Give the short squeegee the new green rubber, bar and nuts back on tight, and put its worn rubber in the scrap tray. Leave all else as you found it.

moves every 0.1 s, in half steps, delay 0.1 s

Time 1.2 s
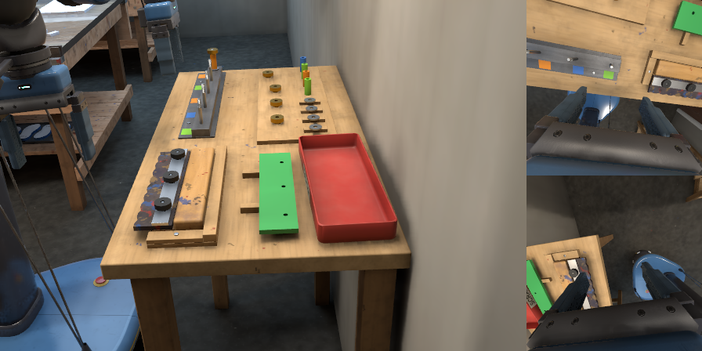C529 R413590427507599493400507497094e355556485 L443586522507599492499492400094e381551577

hold
B500498499
B501492496
B501483492
B502475488
B503467484
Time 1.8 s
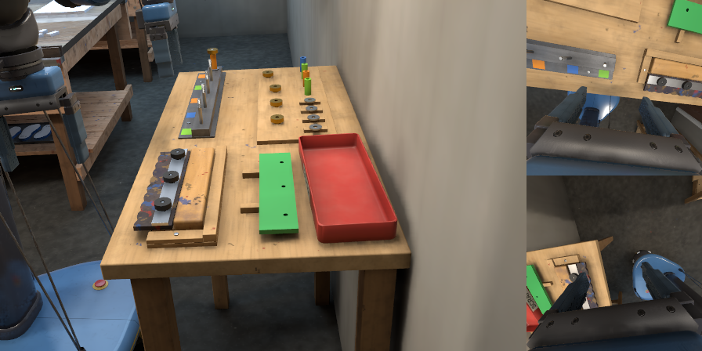C529 R411589422507599492400507499094e354556481 L443586517507599492497492400094e381551573

B503461481
B503455479
B503451476
B503448474
B503447474
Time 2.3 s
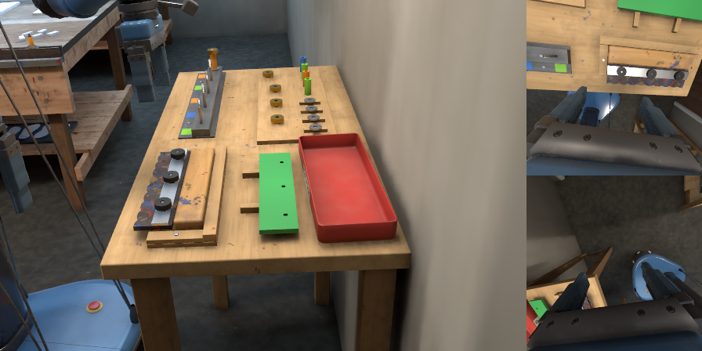C529 R400590390506599492400507507094e349556457 L440586482507599492489492401094e383551546

B503446474
B503446473
B503447474
B504450476
B504454478
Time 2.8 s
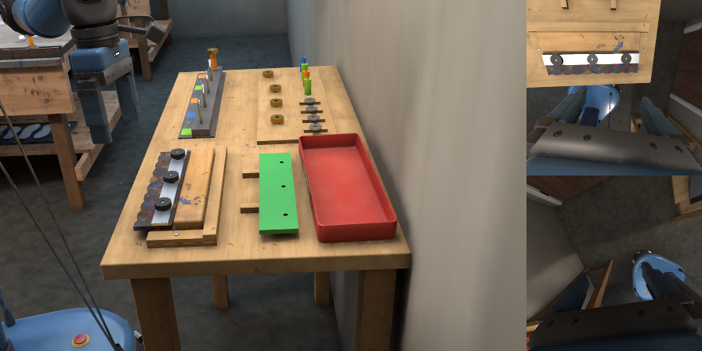C529 R383590354506599492402507517094e338556425 L432586441506599491479493402094e382551511

B503460480
B502466483
B502473486
B501480490
B501488494
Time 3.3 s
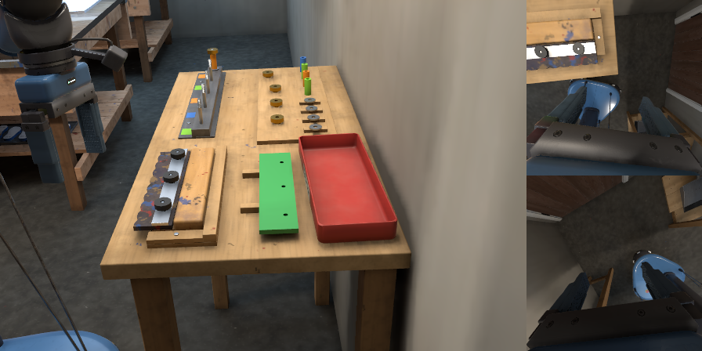C529 R370590331505600491403507524094e330556404 L424586415505599491473493404094e379551486

hold
hold
R503496508500502500460 L503500508500500500460 B500500500
R512498517500518498460 L508500521500496500460
R523500528501538494460 L513502535500494500460
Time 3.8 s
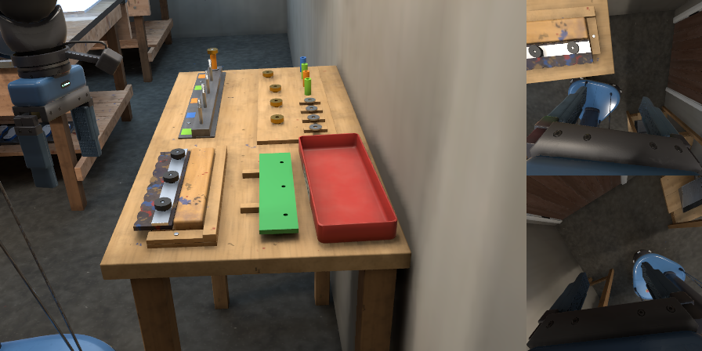C529 R369589330505599491404507527093e328556401 L424586414505599491472493404094e378551482

R538502546501560488460 L521504558500490500500
R548502563503580486473 L531504579502486498500
R555500573503586486500 L534506591502486498460
R557498576505588484500 L536506594502486500500
R557500574507588485500 L536506592502486500500
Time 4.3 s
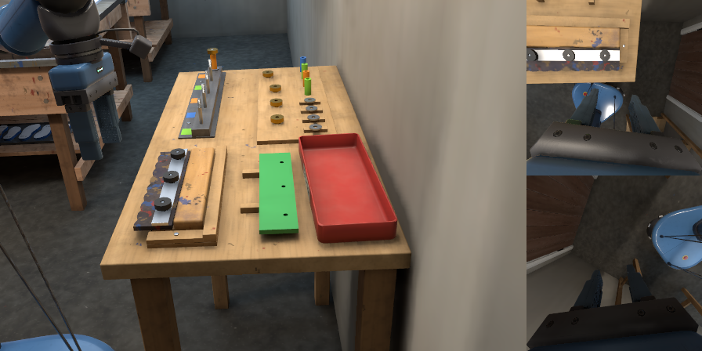C529 R381590346509599488443515581044e324557407 L431588433507599492483493402048e376554492

R558500572509586485500 L534508588502486498500
R557502574513584485500 L532508587502486498500
R557502576515584485500 L534510589502486498500
R559502578515584485500 L536510592502486498500
R563502580515586487500 L536510592502486498500
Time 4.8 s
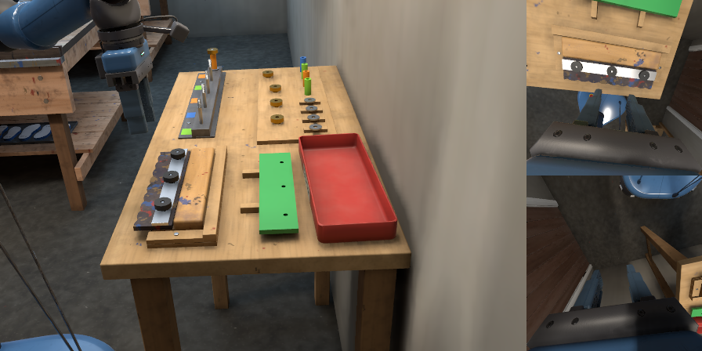C529 R397590366513599489522508597044e322557408 L441590458508599494497494400044e372556501

R563502582517586492500 L534510589502486498500
R565502584519586492500 L529510577502490498500
R565502584519586494500 L523508556502492498500
R567502584518586496500 L513504533
R566502586516586497500 L505500513
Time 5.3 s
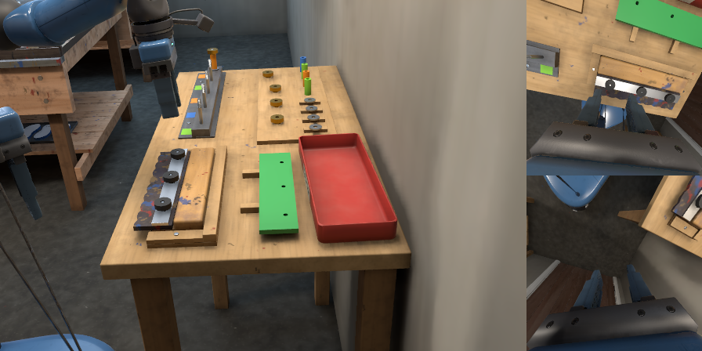C529 R415591390513599493587492549044e330557406 L449593479510599496507495400044e370556506

R566502590516588501500
R568502591516588503500
R570502591512586503500 L500500500
R570502591510584505500
R566502588508580505500
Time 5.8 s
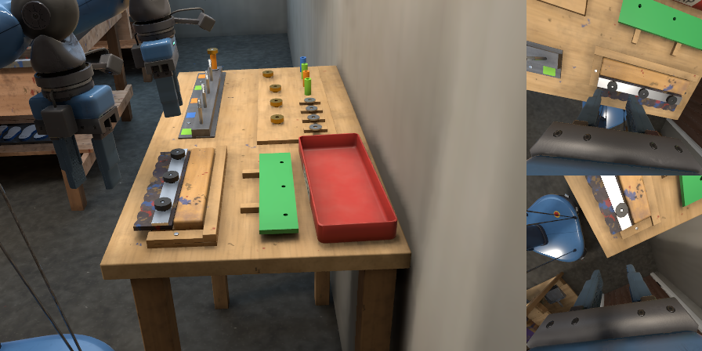C529 R434592415507600497595493468044e350553409 L449593480510599497507496400044e370556506

R562502586507578507500
R555500573505568507500
R539498552504548504500
R523498530502530500500
R511498513502514500500
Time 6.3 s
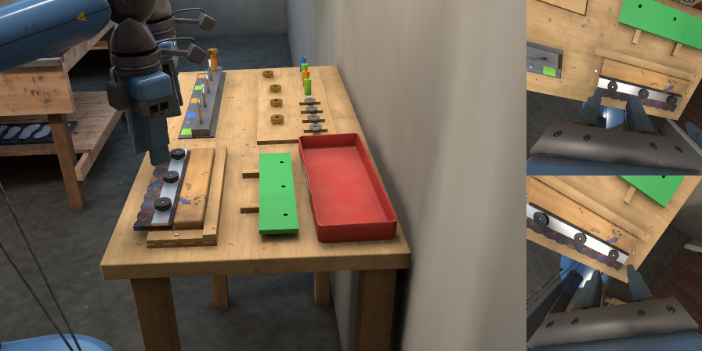C529 R448593434500600499560499420044e370544417 L449593480510599497507496400044e370556506

hold
hold
R498500498
R500504500 L500504500
R500516500e498516500 L500516500e502516500
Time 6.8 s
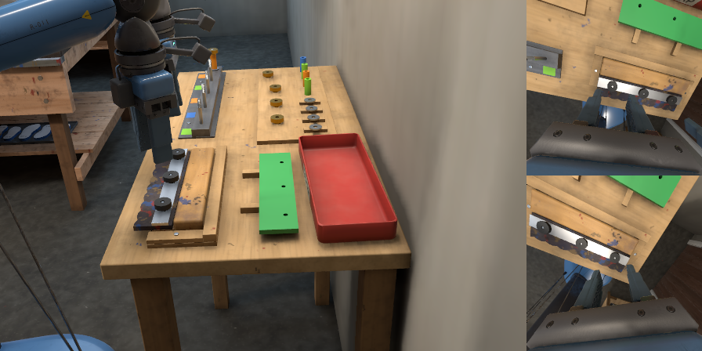C529 R448593435499600500557500418044e371543418 L449593480510599497507496400044e370556506

R500530500e498534500 L500530500e502532500
R500536500e498542500 L500536500e502540500
R500530500e500534500 L500530500e502534500
R500518500e500520500 L500518500e502520500
hold
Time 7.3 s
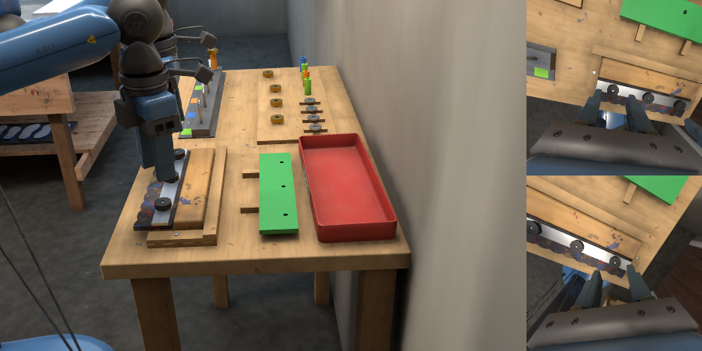C529 R448601435499600500557500418044e371551418 L449601480510599497507496400044e370564506

hold
hold
hold
R500502500 L500502500
R500514498 L498514500502500504500
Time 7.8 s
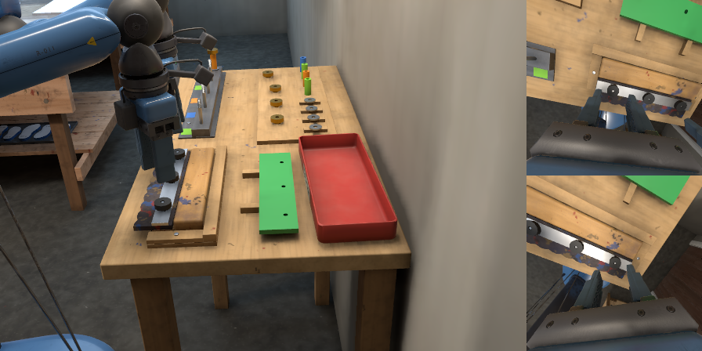C529 R448601435500600500557500418044e371551418 L449601480510599496507496400044e370565506

R500526498 L496526500503500508500
R498536498500500498500 L496534500503500510500
R498540498 L496538498503500510500
R498538498 L496536500503500508500
R500532500 L496532500503500506500
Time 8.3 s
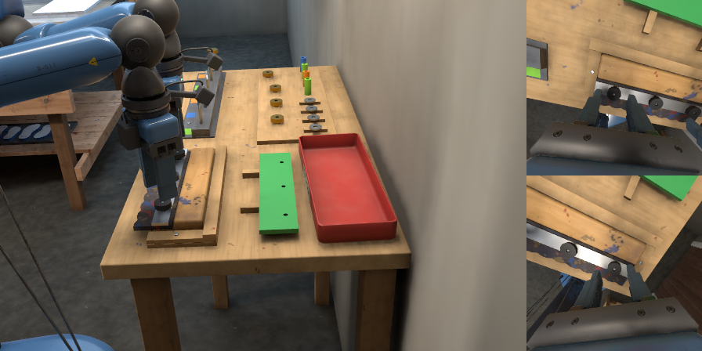C529 R448610435500600500557500418044e370552417 L448610479502600499507499400044e372564505

R500526500 L498526500
R500520500500500500460 L500522500500500500460
R498512500500500500460 L498512500500500500460
R500504500500500500460 L498504500500500500460
L500500500500500500461
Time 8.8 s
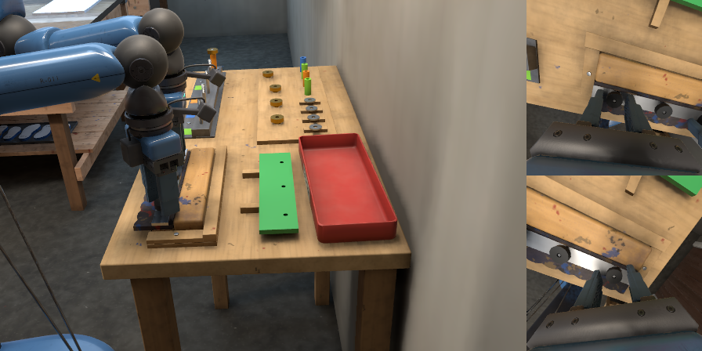C529 R448615434500600500557500418044e370552417 L448615479500600500507500400032e373564505

hold
R500498500500500500468
hold
hold
R500498500500494500500 L500498500500494500500
R500498500500466500500 L500498500500464500500
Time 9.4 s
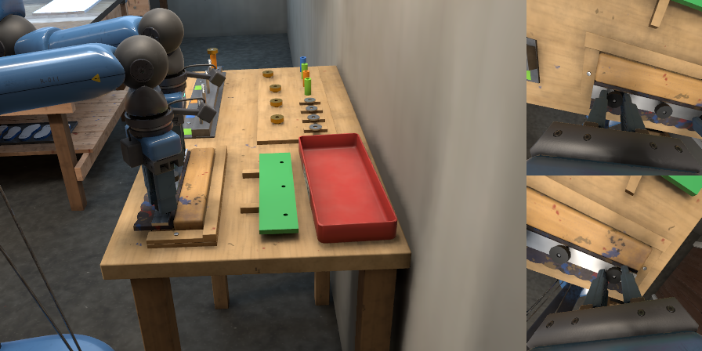C529 R448615434500600500557500418026e370552417 L448615479500600500507500400027e373564505

R500498500500430500500 L500498500500430500500
R498498500500404500500 L500498502500406500500
R498498500500392500500 L500498502500392498500
R500498500500388500500 L500498502500386498500
R500498500500386500500 L500500500500386500500
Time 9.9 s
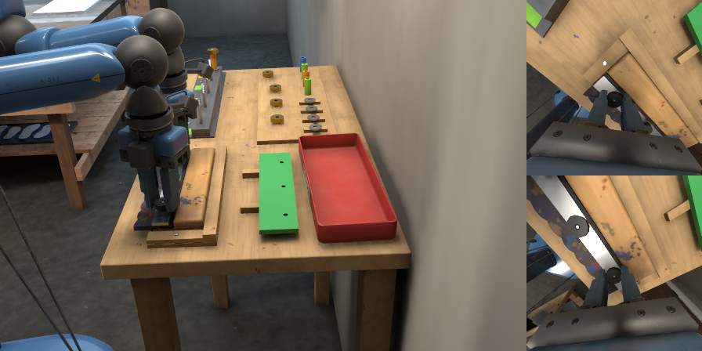C529 R448615435500600500596500473026e370552418 L448615479499600500569500428027e373564505

R498500500500384500500 L500500500500386500500
R498500498500384500500 L500500502502384500500
R498500500500386500500 L498500502502384500500
R498500500500386500500 L498500502502386500500
R498500500500384500500 L498500502502386500500
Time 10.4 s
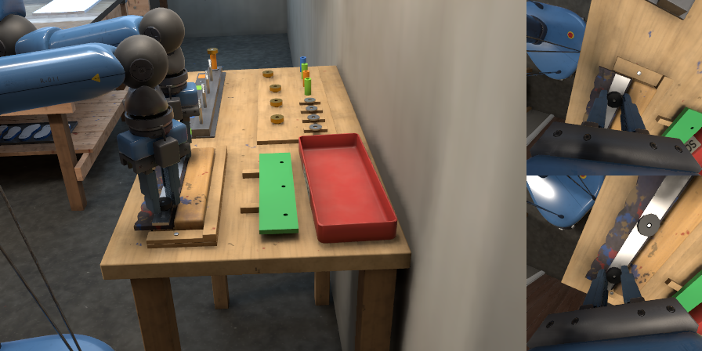C529 R448615435500600500568500574026e370552418 L448615479499600500596501529027e373564505

R498500498500386500500 L498500500502386500500
R498500498500386500500 L500500500502384500500
R500500500500386500500 L500500500502386500500
R500500500500386500500 L500500500502386498500
R500500500500384500500 L500500500502384498500
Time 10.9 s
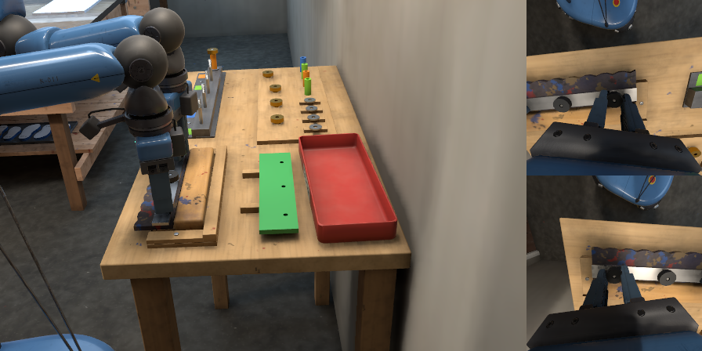C529 R448615435500600500465500594026e370552417 L448615479499600500518500598027e373564505

R500500500500384500500 L500500500502386500500
R500500500500386500500 L500500500500386500500
R500500500500386500500 L500500500502384500500
R500500500500384500500 L500500498502384500500
R500500500500386500500 L500500498500386500500
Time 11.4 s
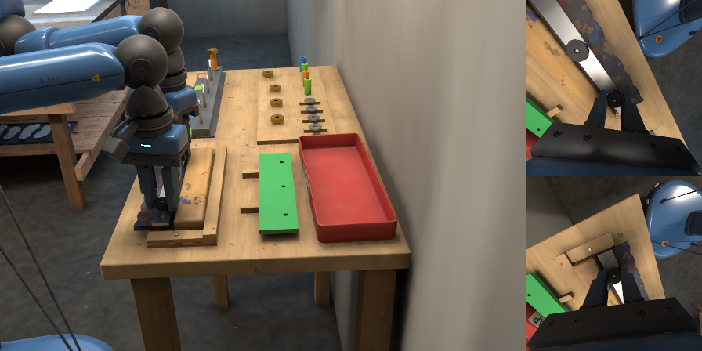C529 R448615435500600500401500511026e370552417 L448615480500600500420500560027e373564505

R500500500500386500500 L500500498500386500500
R500500500500384500500 L500500498500386500500
R500500500500386500500 L500500498500388500500
R500500500500398498500 L502500498500398500500
R500500500500418498510 L502500498500416500510
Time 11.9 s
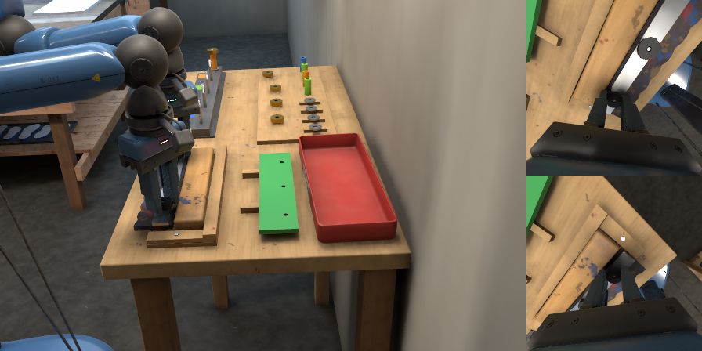C529 R448615435500600500446500416026e371552417 L448615480500600500410500456027e372564505

R500500500500452500509 L502500498500452500508
R500500500500484500500 L500500498500484500500
hold
hold
hold
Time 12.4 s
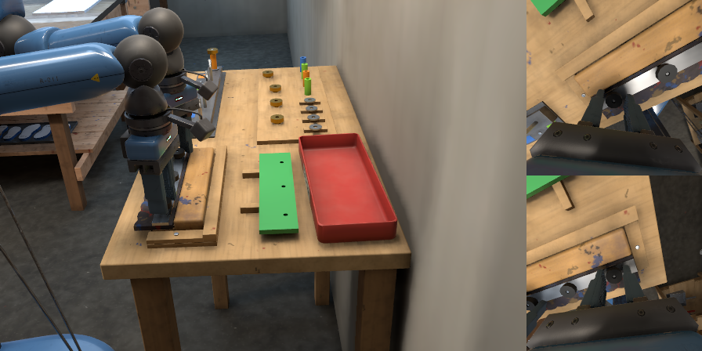C529 R448615435500600500482500402036e370552417 L448615479500600500435500424037e373564505

R498500500
hold
hold
hold
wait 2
R500498500500536500500 L500500500500536500500
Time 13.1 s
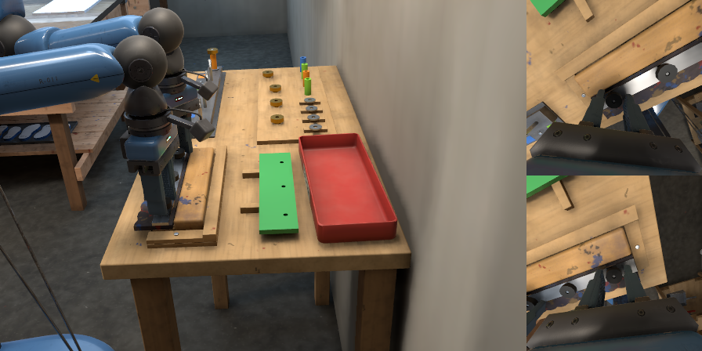C529 R448615435500600500482500402035e370552417 L448615479500600500435500424035e373564505

R500498500500574500500 L500500500500574500500
R500500500500594500500 L500500500500596500500
R500500500500608500500 L500500500500608500500
R500500500500614500500 L500498500500614500500
R500498500500614500500 L500498500500614500500
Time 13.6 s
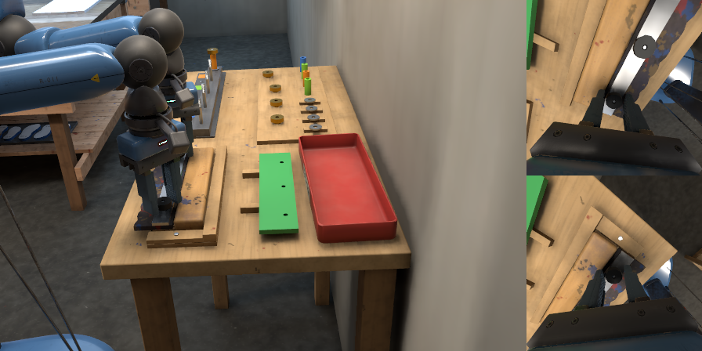C529 R448615434500600500424500435035e370552417 L448615479500600500401500483035e373564505

R500498500500614500500 L500500502500614500500
R500500500500614500500 L500500502500616500500
R500500500500616500500 L500500500500616500500
R500498500500616500500 L498500500500614500500
R500498500502614500500 L498500500500614502500
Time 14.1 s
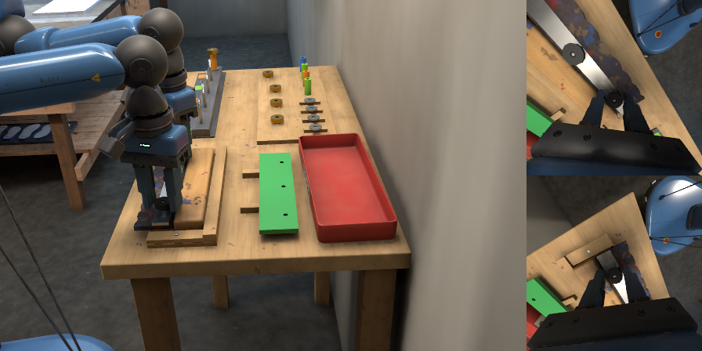C529 R448615434500600500408500539035e370552418 L448615479500600500441500581035e373564505

R500500500502614500500 L500498500500614502500
R500500500500614500500 L500498500500614500500
R500500500500614500500 L500500500500616500500
R500498500500614500500 L500500500500616500500
R498500500500616500500 L500500500500614500500
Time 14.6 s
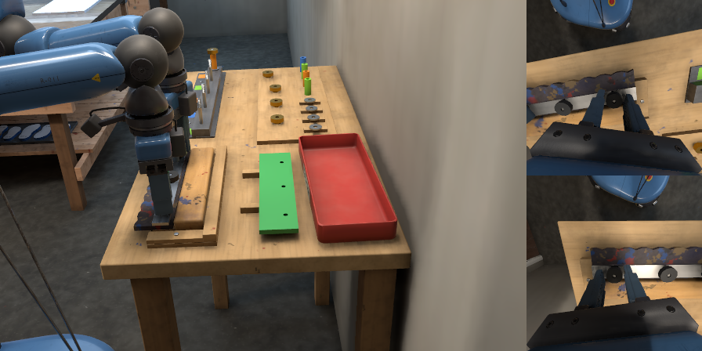C529 R449615434500600500493500600035e370552417 L448615479500600500545500589035e373564505

R500500500500616500500 L500500500500614500500
R500500500500614500500 L500500500500614500500
R500498500500614500500 L500498500500614500500
R500498500500614500500 L500498502500616500500
R500498500500614500500 L500500502500616500500
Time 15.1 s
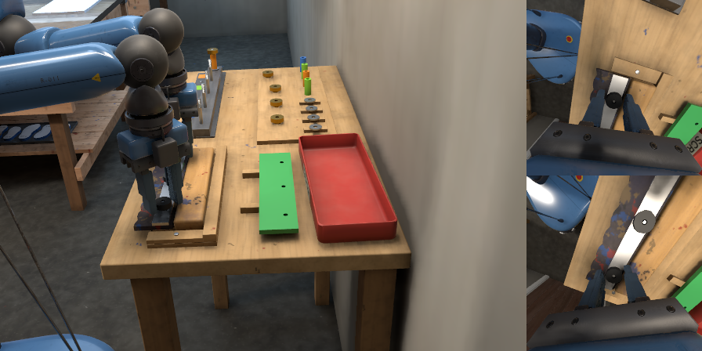C529 R449615434500600500586500551035e370552418 L448615479500600500600500500035e373564505

R500500500500616500500 L498500500500614500500
R500500500500616500500 L498500500500614500500
R500498500500612500500 L500500500500614500500
R500498500500600500500 L500500500500602500500
R500500500500584500465 L500498500500582500465
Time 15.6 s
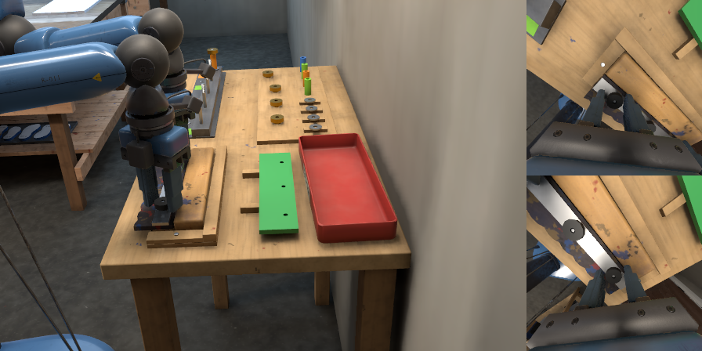C529 R449615434500600500585500447035e371552418 L448615480500600500545500411035e373564505

R500500500500550500500 L500498500500548500500
L500500500500516500500
hold
hold
hold
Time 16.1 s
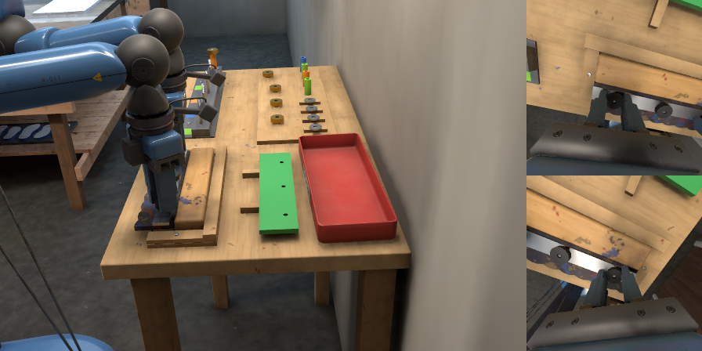C529 R449615435499600500557500418027e371552418 L448615479500600500507500400027e373564505

R500500500500494500500 L500498502500494500500
R500500500500464498500 L500498502500464500500
R500500498500430498500 L500498502502430500500
R500500498500406500500 L500498502500406500500
R500500498500392500500 L500498502500390500500
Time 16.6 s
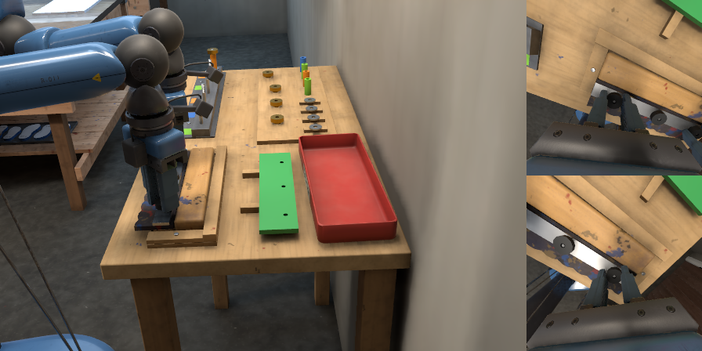C529 R449615435500600501577501437026e371552417 L448615479500600500533500406027e373564505

R500500498500386500500 L500498502500386500500
R500500498500384500500 L500498500500384500500
R500500498500384498500 L500498500500384500500
R500500498500386498500 L500500500500386500500
R500500500500386500500 L500500500500386500500
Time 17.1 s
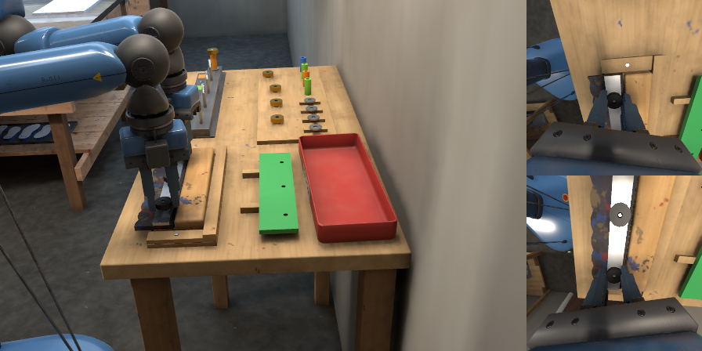C529 R449615435499600500593500538026e371552418 L448615480500600500599500485027e373564505

R500500500500384500500 L500500502500384500500
R500500500500384498500 L500500502500384500500
R500500500500386500500 L500500500502384500500
R500500498500386500500 L500500500502384500500
R500500498502384500500 L500500500500386498500
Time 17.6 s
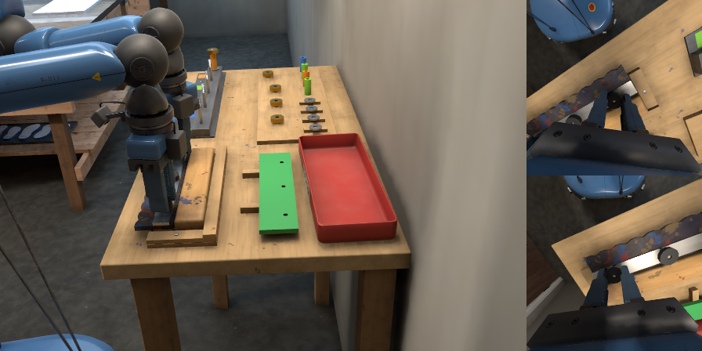C529 R449615435500600500508500600026e371552418 L448615480500600500558500582027e373564505

R500500500500384500500 L500500502500386498500
R500500500500386500500 L500500502500386500500
R500500500500386500500 L500500502500384500500
R500500498500384500500 L500500502500384500500
R500500498500384500500 L500500502500386500500
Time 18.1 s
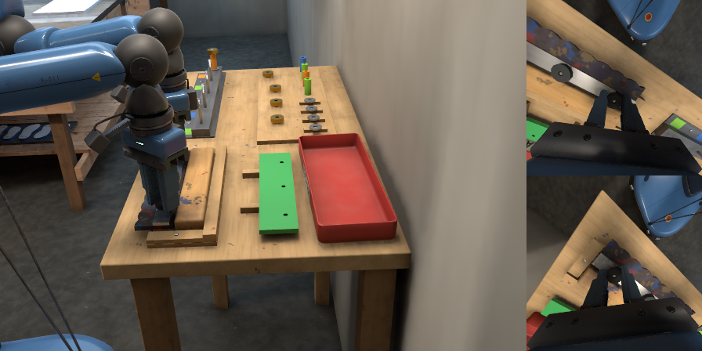C529 R449615435500600500415500552026e371552418 L448615479500600500454500589027e372564505

R500500498500386500500 L500500502500386500500
R500500498500386500500 L500500502500384500500
R500500498500386500500 L500500502500386500500
R500500500500384500500 L500500502502386500500
R500500500500388500500 L500500502502388500500
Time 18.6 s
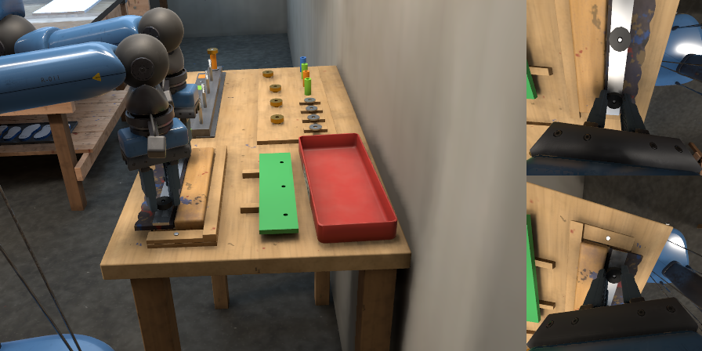C529 R449615435500600500415500447026e371552417 L448615479500600500400500499027e373564505

R500502500500400500500 L500500502500398500500
R500502498500416500510 L500500502500414500510
R500502498500450500509 L500500502500452500508
L500500502502484500500
R500500500
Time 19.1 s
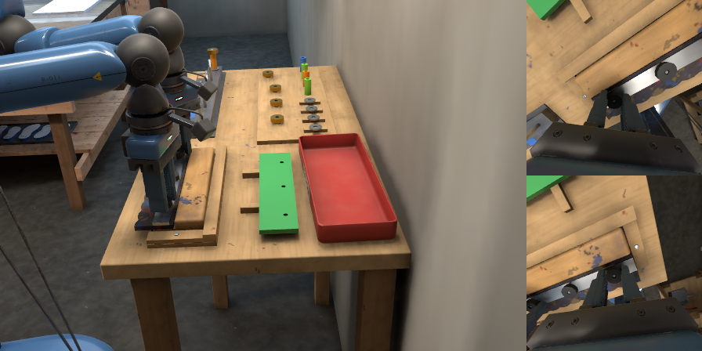C529 R449615434499600500481500402034e371552418 L448615479500600500433500426027e373564505

hold
hold
hold
hold
R500500500500536498500 L498500500500536500500
R500500500500574498500 L500500500500574500500
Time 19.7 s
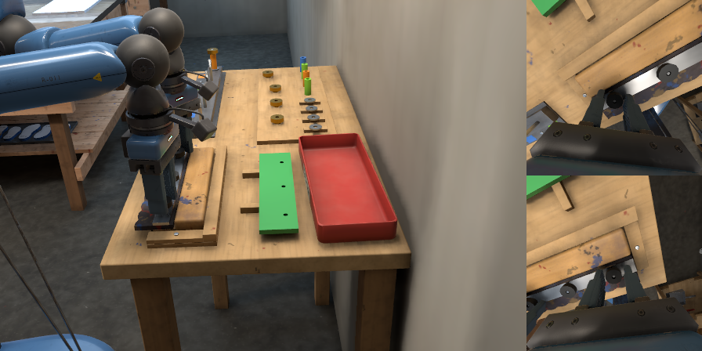C529 R449615434499600500482500402035e371552418 L448615480500600501434500425035e373564505

R498500502500594500500 L500498500500596500500
R498498502500606502500 L500498500500608500500
R500500500500614500500 L498500500500614500500
R500500500500614500500 L498500500500614502500
R500500500500616500500 L500500500500614502500
